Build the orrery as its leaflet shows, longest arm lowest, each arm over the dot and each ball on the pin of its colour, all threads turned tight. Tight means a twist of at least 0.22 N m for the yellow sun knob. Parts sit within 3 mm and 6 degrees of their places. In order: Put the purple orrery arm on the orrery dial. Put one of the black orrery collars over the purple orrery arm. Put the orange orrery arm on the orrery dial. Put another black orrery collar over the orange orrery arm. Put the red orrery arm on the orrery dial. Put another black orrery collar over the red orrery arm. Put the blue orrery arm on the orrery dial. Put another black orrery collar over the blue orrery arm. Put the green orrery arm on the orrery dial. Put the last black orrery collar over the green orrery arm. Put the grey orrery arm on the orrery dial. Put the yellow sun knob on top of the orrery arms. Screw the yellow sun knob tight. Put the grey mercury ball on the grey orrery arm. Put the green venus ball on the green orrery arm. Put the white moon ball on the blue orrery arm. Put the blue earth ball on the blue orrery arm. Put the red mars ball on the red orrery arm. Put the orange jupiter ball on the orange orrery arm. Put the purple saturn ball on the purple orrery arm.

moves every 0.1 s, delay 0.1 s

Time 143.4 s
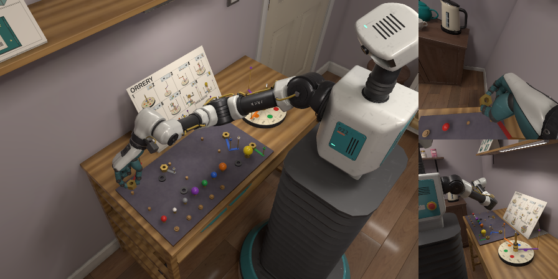C548 R439727405509597476406500466011t515528624i515565625m507545563r490542556l478541551e515713474

R497488498500511500500
R499492498500507500500
R500495499
R501496500501501500500
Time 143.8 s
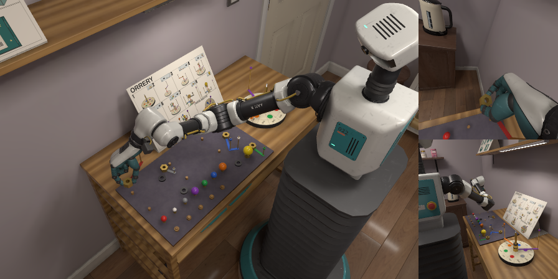C548 R438723405506597475402500480011t515528624i515565625m507545563r490542556l478541551e515715468

hold
hold
hold
B500500499
B500502493
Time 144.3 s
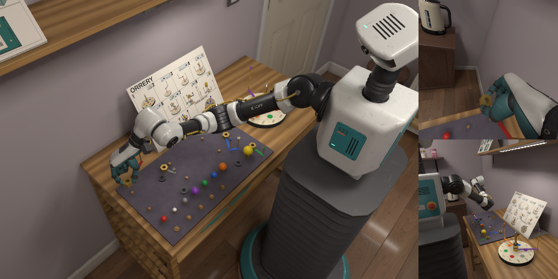C548 R438723405506597475402501480011t515528624i515565625m507545563r490542556l478541551e514715467

B500504485
B499506477
B499508470
B499510463
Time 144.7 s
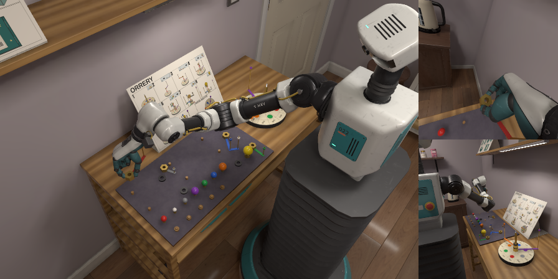C548 R439723413504597475401501485011t515528624i515565625m507545563r490542556l478541551e518715470

B499512456
B498514449
B498515443
B499516438
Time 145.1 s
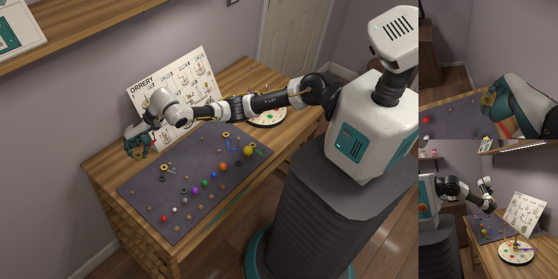C548 R444723435501597475400501500011t515528624i515565625m507545563r490542556l478541551e529715479

B499518433
B499519428
B499520425
B498521423
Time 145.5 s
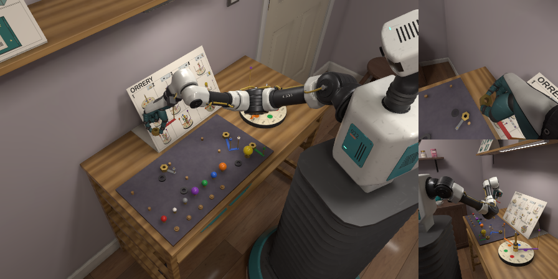C548 R457723465495597475402501521011t515528624i515565625m507545563r490542556l478541551e549715490

B498522420
R502498499 B499522418
B499521418
B499521418
